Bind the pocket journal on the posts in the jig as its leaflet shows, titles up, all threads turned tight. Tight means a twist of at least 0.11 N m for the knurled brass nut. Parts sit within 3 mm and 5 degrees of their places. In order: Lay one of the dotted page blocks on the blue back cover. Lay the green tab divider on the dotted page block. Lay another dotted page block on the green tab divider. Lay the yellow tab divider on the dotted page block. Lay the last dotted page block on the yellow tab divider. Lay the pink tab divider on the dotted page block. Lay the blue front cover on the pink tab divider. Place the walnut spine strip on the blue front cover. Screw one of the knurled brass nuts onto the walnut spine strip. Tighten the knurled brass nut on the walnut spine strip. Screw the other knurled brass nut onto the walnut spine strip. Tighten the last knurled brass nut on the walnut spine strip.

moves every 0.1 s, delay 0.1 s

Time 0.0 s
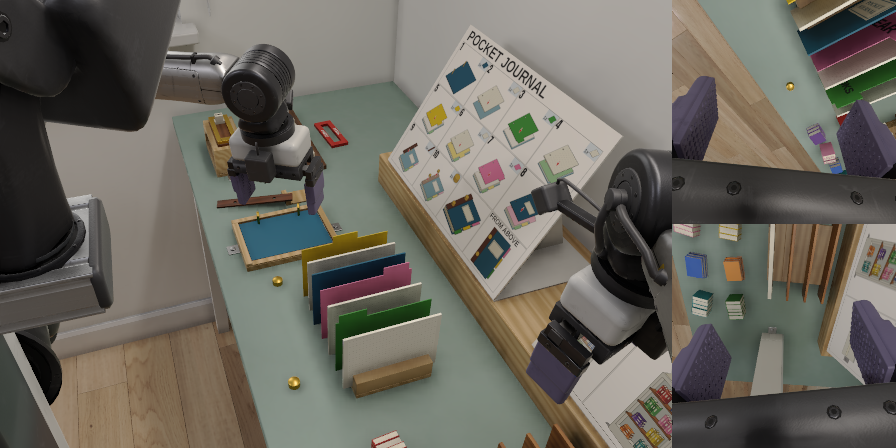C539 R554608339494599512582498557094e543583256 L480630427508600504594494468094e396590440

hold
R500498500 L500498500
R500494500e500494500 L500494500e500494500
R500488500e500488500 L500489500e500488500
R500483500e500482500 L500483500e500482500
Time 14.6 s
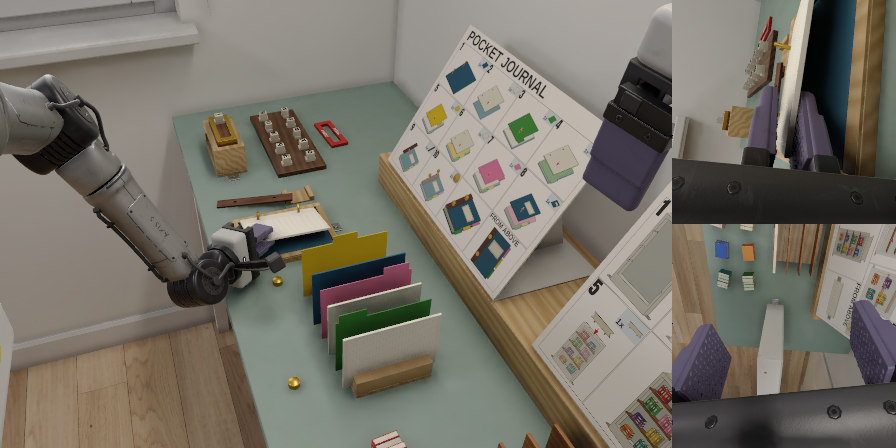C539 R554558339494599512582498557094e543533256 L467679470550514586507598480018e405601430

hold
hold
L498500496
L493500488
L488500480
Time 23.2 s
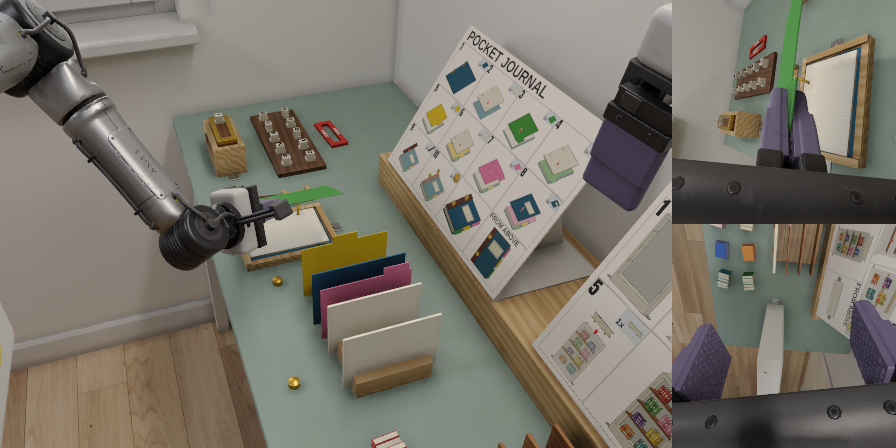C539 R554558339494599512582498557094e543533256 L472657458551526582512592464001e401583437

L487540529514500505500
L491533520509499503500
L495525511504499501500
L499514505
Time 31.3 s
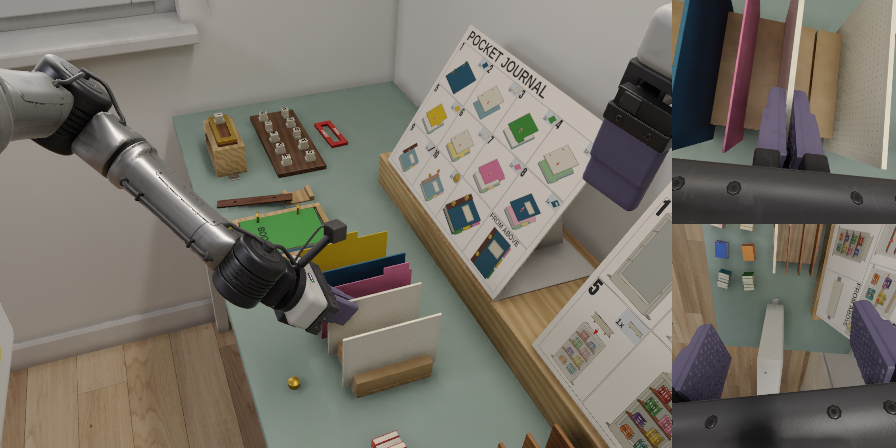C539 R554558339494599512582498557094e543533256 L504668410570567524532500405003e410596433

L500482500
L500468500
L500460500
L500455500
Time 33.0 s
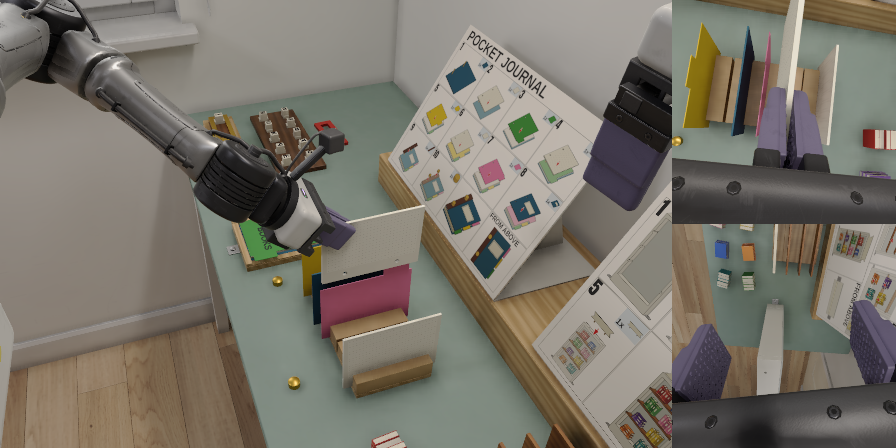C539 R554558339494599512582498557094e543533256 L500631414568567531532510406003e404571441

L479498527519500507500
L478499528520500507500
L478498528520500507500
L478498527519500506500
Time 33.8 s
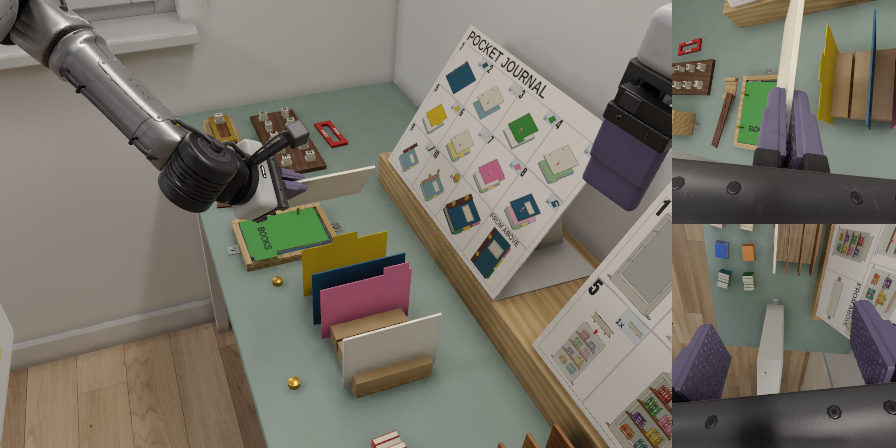C539 R554558339494599512582498557094e543533256 L483630437557552564524564427003e397561441

L482525531519500506500
L483535531519499506500
L485543531519499506500
L486546530518500506500
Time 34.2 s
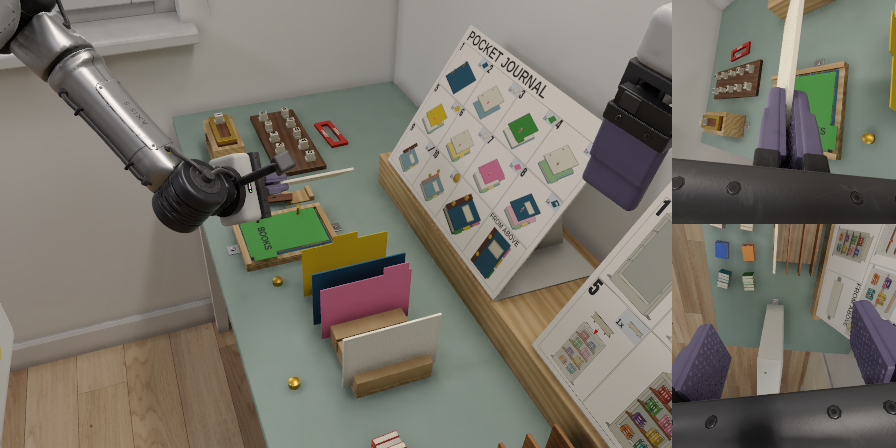C539 R554558339494599512582498557094e543533256 L476641450553537576518583447003e399569440

L486548530518500506500
L487548530517500506500e512539492
L488547528516500506500e513540490
L490543525514500505500
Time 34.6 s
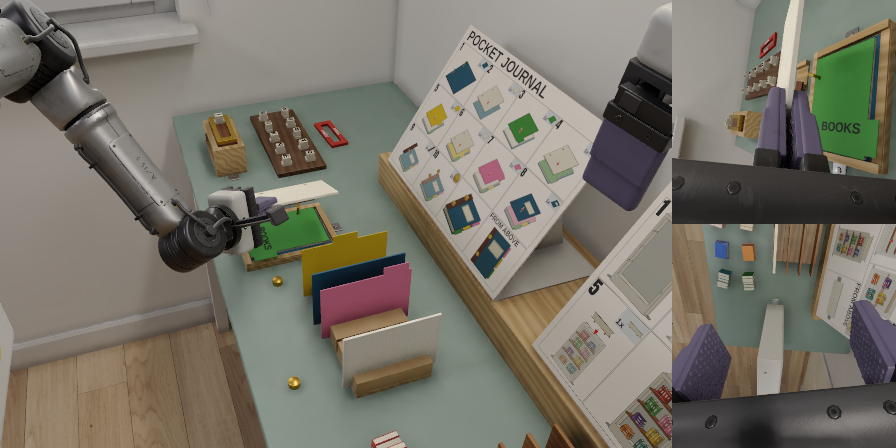C539 R554558339494599512582498557094e543533256 L470660462551521584510595470003e403586437

L491536518509499503500
L495527511
L499514505
L500505501
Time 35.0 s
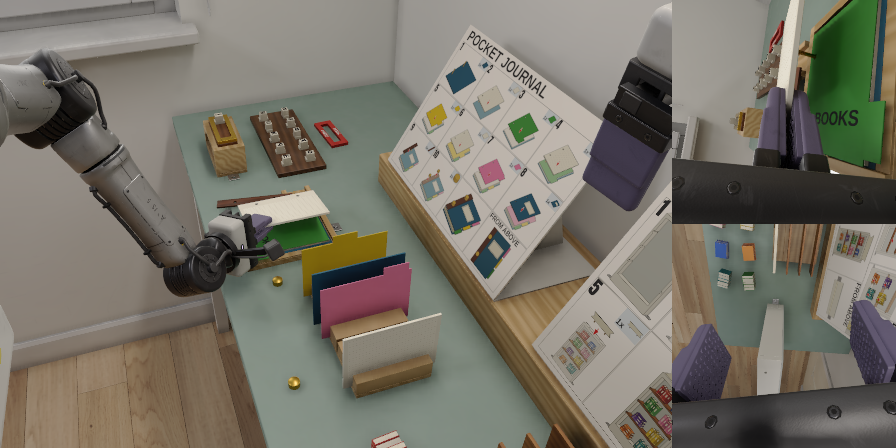C539 R554558339494599512582498557094e543533256 L467673469550514586507598481003e405595434

hold
hold
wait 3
L500501500
L500503500
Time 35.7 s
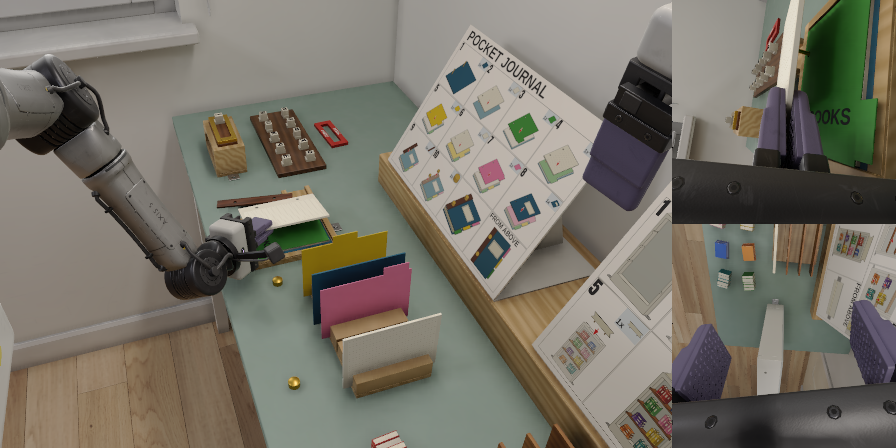C539 R554558339494599512582498557094e543533256 L467674469549514586507598480003e406596433

L500505500
L500505500
L500505500
L500505500501500501500
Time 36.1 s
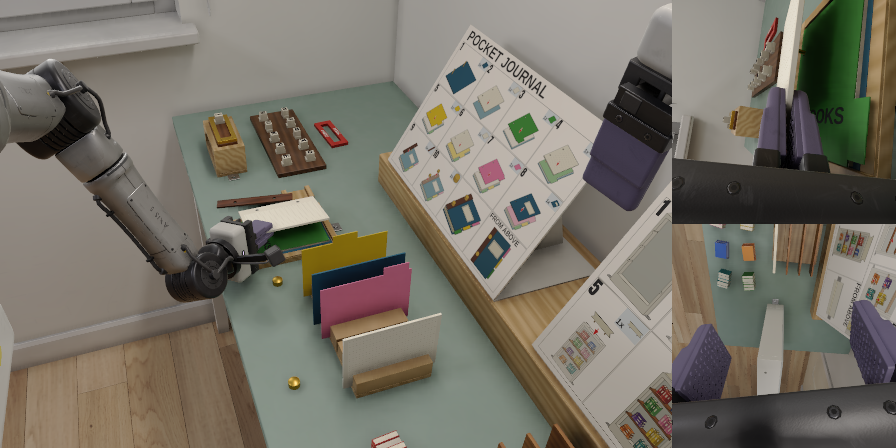C539 R554558339494599512582498557094e543533256 L467676469549514586507598480003e406597432

L500506500
L500505500500500500500
L500505500
L500505500
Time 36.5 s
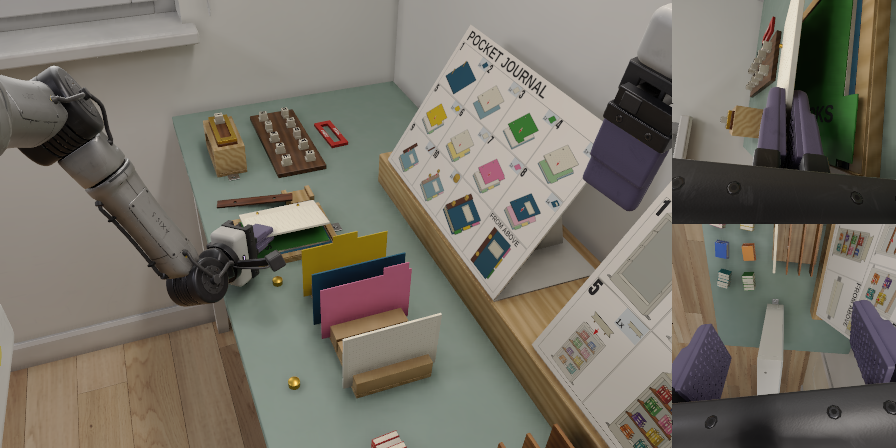C539 R554558339494599512582498557094e543533256 L467678469549514586507598480003e407599431

L500505500
hold
L500500500
hold
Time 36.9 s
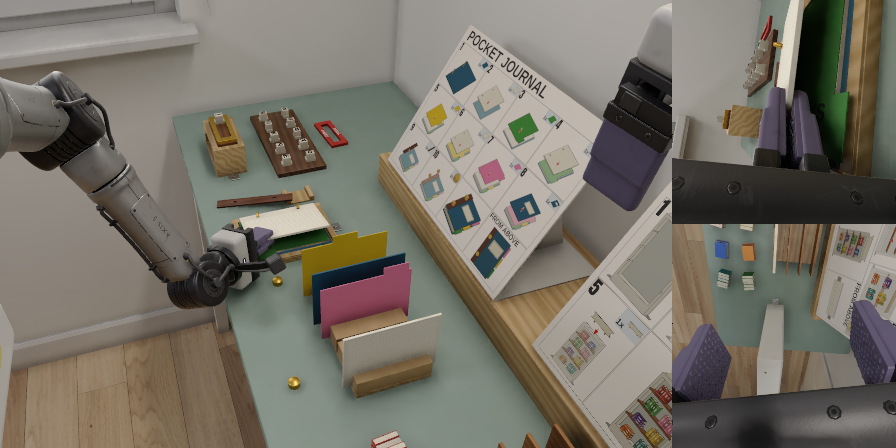C539 R554558339494599512582498557094e543533256 L467679469549514586506598480003e407600431

hold
L500500500500500500516
hold
hold
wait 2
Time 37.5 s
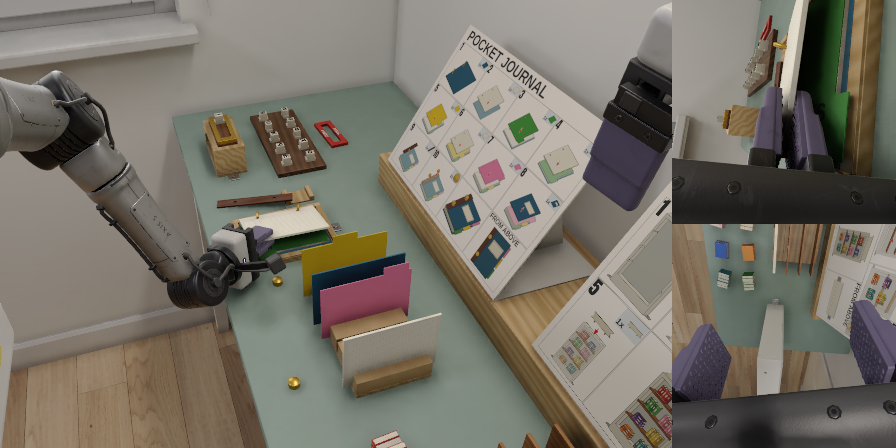C539 R554558339494599512582498557094e543533256 L467679469549514586506598480017e407600431

hold
L498500496
L493500488
L488500480
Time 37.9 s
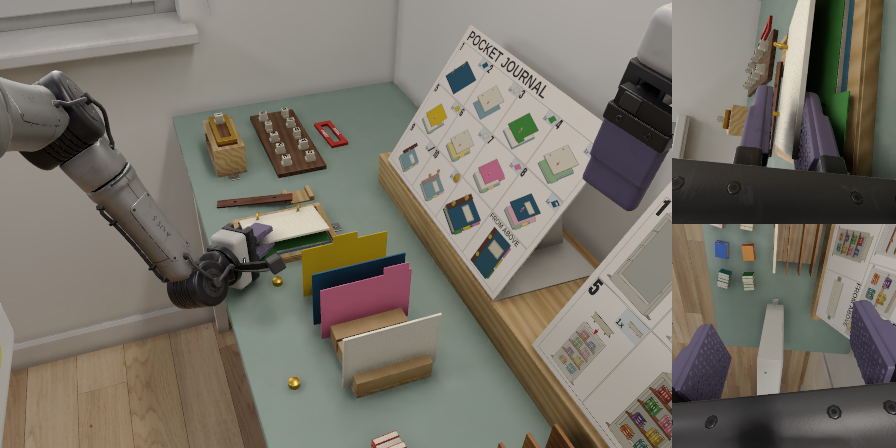C539 R554558339494599512582498557094e543533256 L467679468549514586507598480019e407600431

L486500475
L488496473498500499500
L492489473493500498500
L498482476488500496500
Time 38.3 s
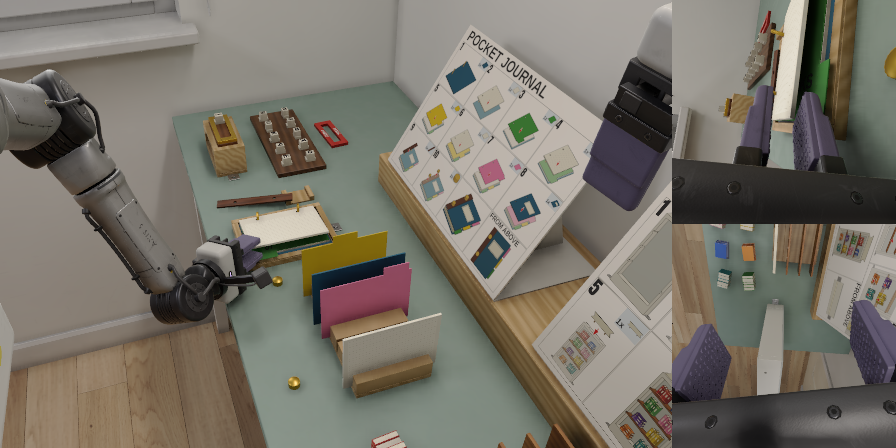C539 R554558339494599512582498557094e543533256 L462678458549516586507597478019e403598432

L504478481485500494500
L508479486483500493500
L510485489482500494500
L511490491482500494500
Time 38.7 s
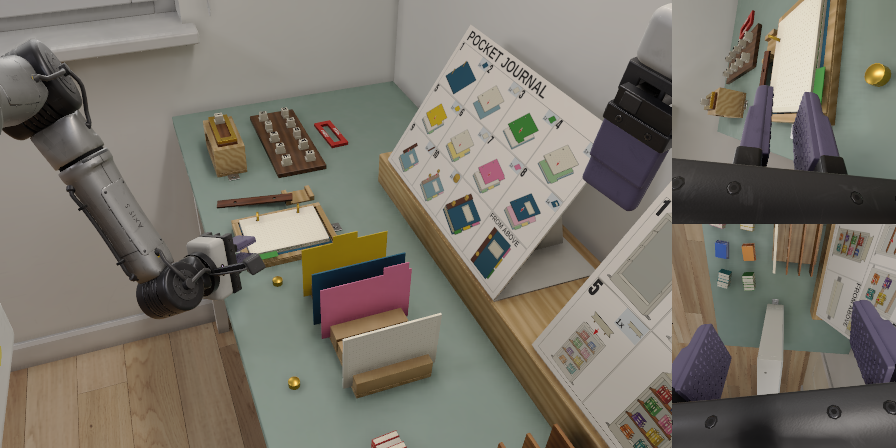C539 R554558339494599512582498557094e543533256 L463670450551530581515589458019e400587436

L513493492482500494500
L513494493481500493500
L512494494481500493500
L511493493482501494500
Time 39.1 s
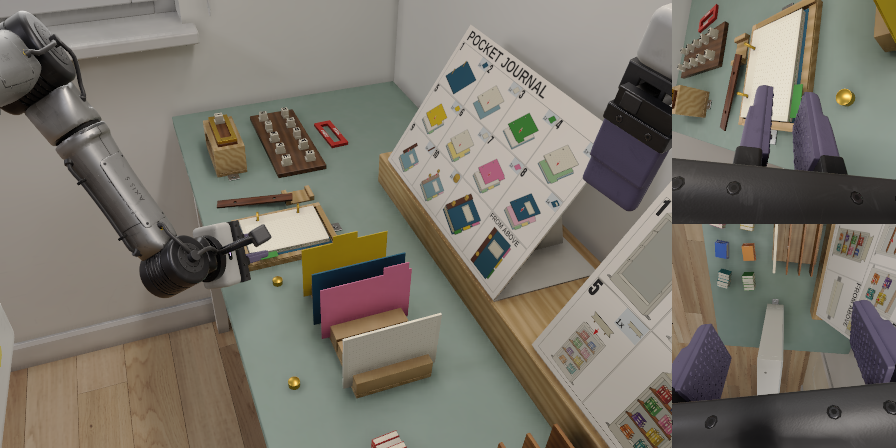C539 R554558339494599512582498557094e543533256 L468667447554545571522573436019e399581438

L512493493482501494500
L512493493482500494500
L512494493482500494500
L512493492482500494500
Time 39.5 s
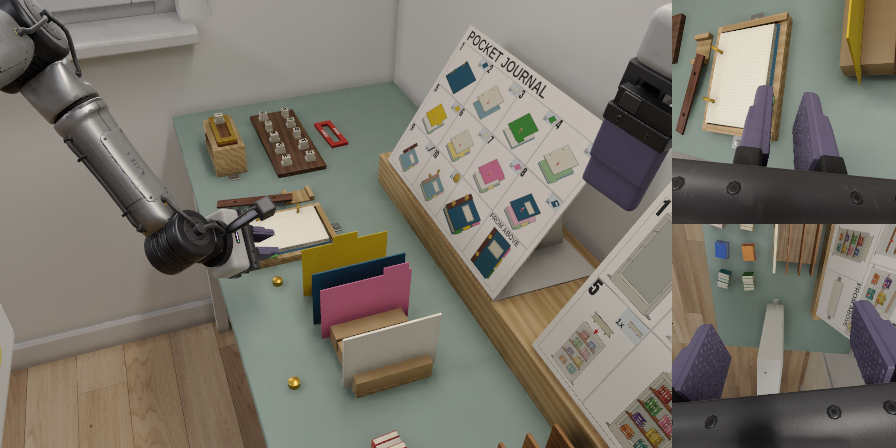C539 R554558339494599512582498557094e543533256 L473665444559557557528553420019e399575439

L512493492481500493500
L512493493481500493500
L512493493482500494500
L512493492483500494500
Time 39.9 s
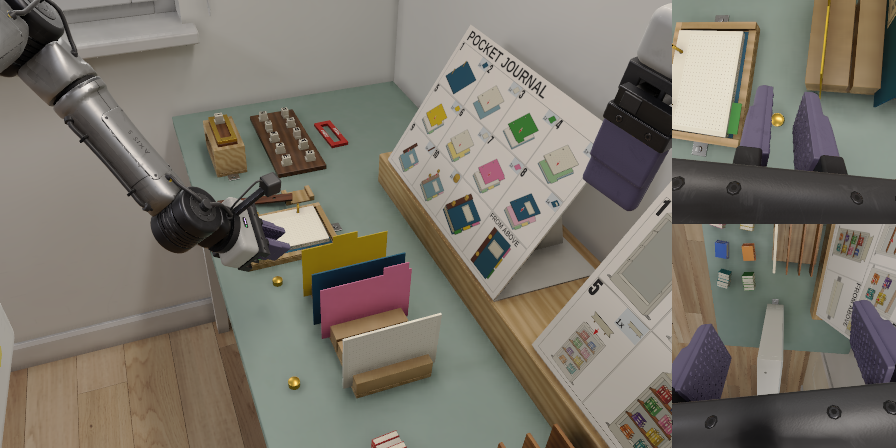C539 R554558339494599512582498557094e543533256 L478662441565564541531527409019e398570440

L512493493483500494500
L509494494485500495500
L507495496489500497500
L504497497494501498500
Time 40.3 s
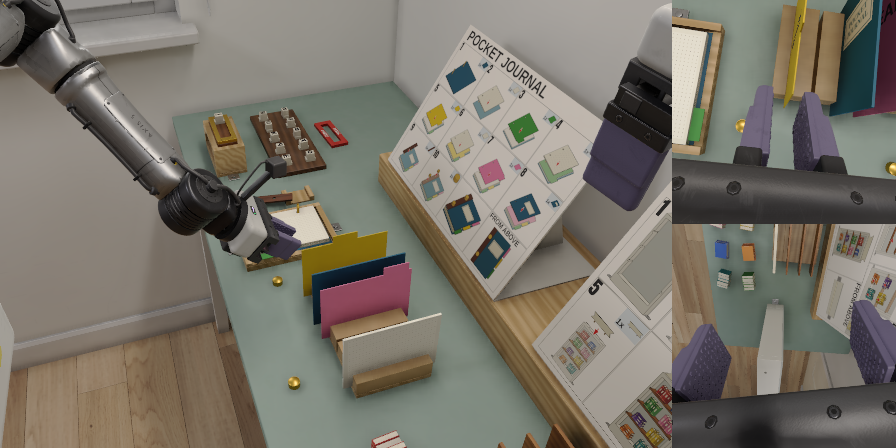C539 R554558339494599512582498557094e543533256 L482659438569567527533504406019e398567441

hold
hold
hold
L506506502
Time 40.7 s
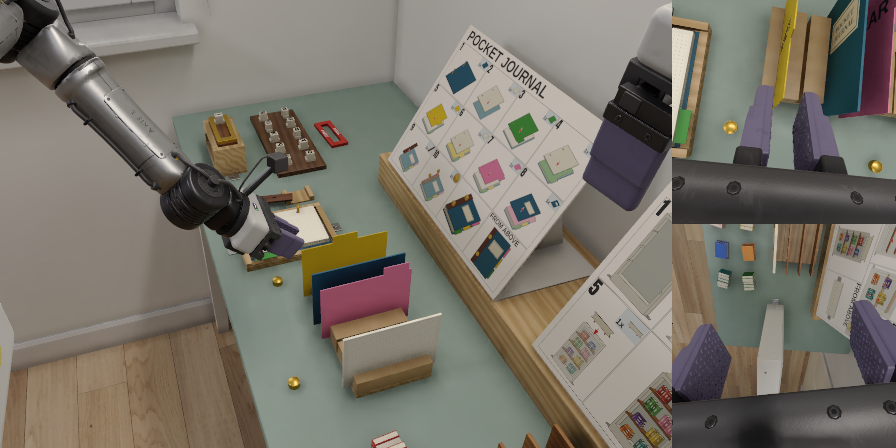C539 R554558339494599512582498557094e543533256 L483659437570567524532500405019e398567441

L513512504
L519517506
L520519507
L518517506
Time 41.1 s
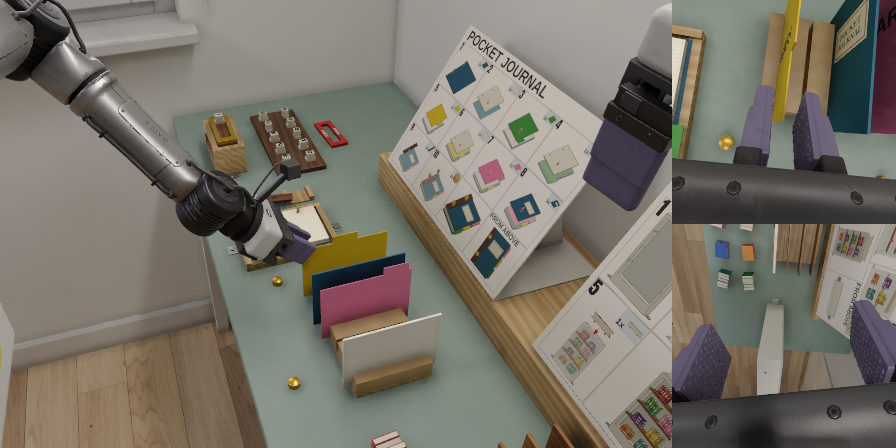C539 R554558339494599512582498557094e543533256 L489665440570567524532500405019e401575440

L514513504
L507507503
hold
hold
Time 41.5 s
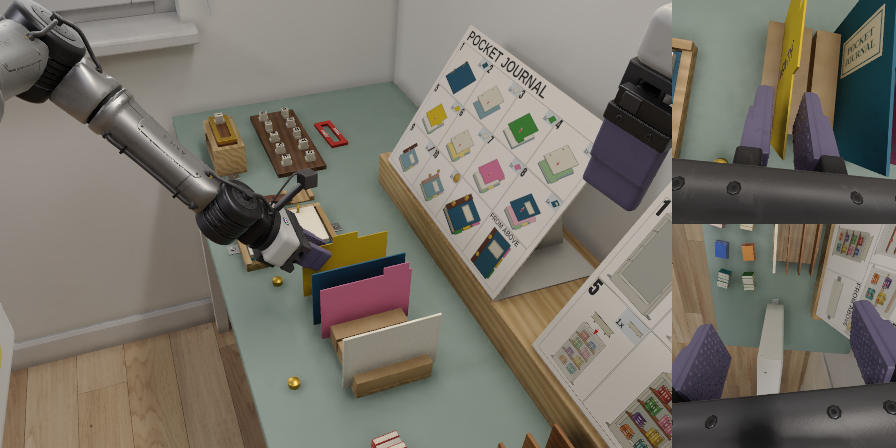C539 R554558339494599512582498557094e543533256 L493668441570567524532500405019e403580439

L500500500500499500481
hold
hold
hold
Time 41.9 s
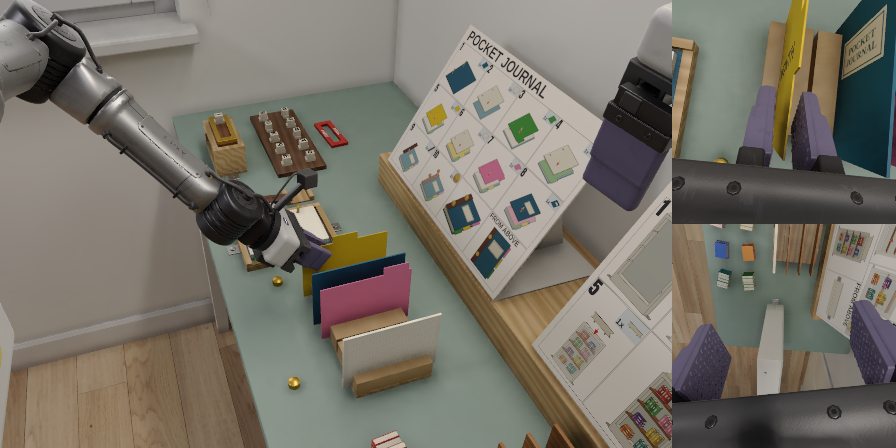C539 R554558339494599512582498557094e543533256 L493668441570567524533500405012e403580439

hold
hold
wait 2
L500492500
L500482500
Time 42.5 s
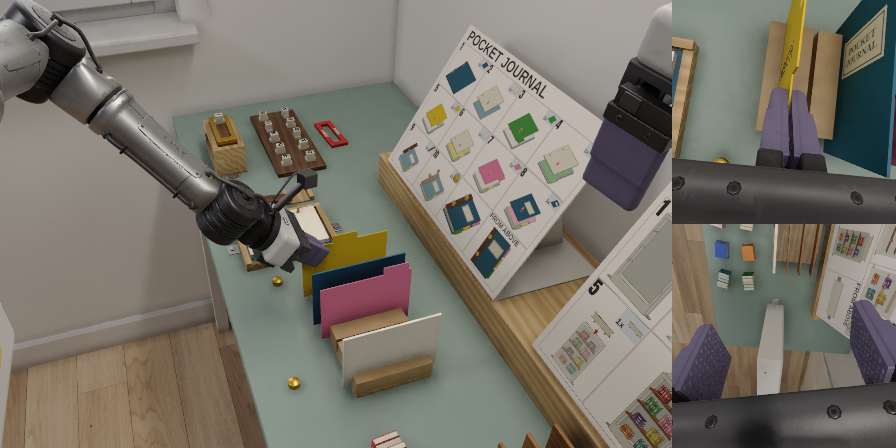C539 R554558339494599512582498557094e543533256 L493668441570567524533500405001e403579439

L500468500
L500460500
L500455500
L500458500
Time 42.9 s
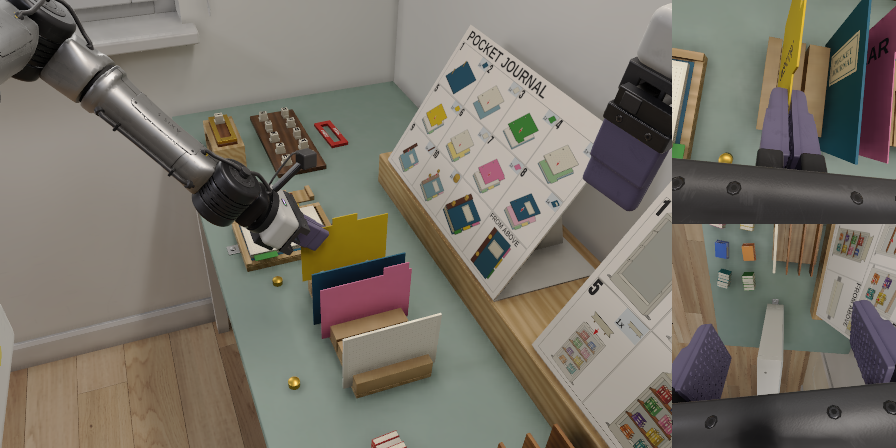C539 R554558339494599512582498557094e543533256 L493655441570567525533500406001e400568441

L500467500
L501477500
L501489500
L500496500
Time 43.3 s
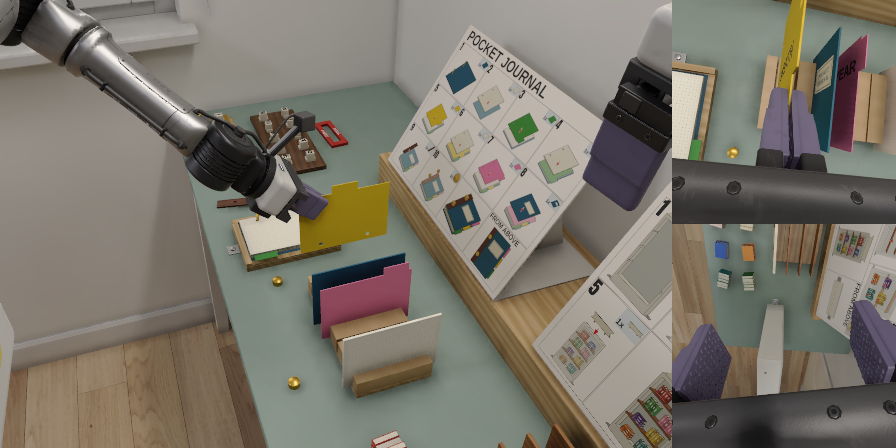C539 R554558339494599512582498557094e543533256 L493642441570567524533500406001e398561441

L500500500
hold
hold
L497501502503501501500
L494503504507501502500
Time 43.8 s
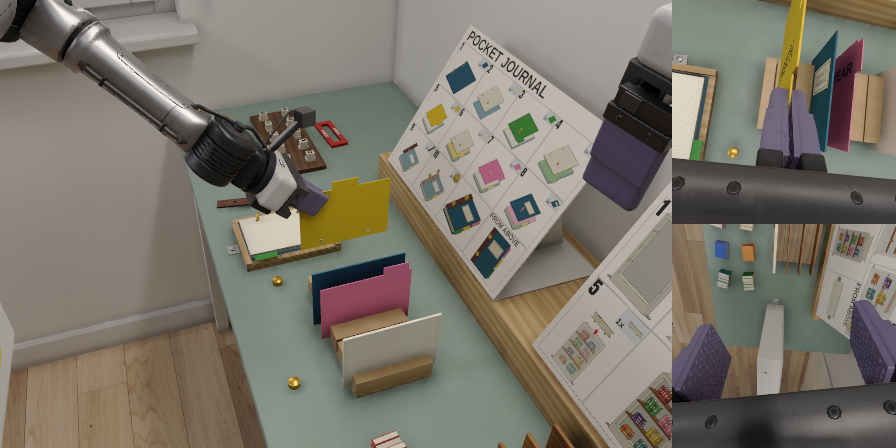C539 R554558339494599512582498557094e543533256 L493642441570567524533500405001e398560441

L490505506512500504500
L488506507516500506500
L486507508519500506500
L485507509519500506500
